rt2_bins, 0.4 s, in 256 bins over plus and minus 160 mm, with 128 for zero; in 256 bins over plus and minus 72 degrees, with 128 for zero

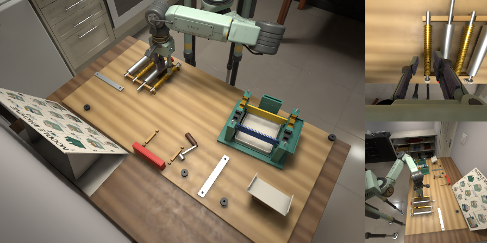R 477 -193 87, 0 0 -100, -51 -86 0, 36. Base. Camera 1196 -11 795, -54 -9 -83, -12 99 -3

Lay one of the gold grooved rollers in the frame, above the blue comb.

0 127 126 126 128 128 128 179 128 128 128
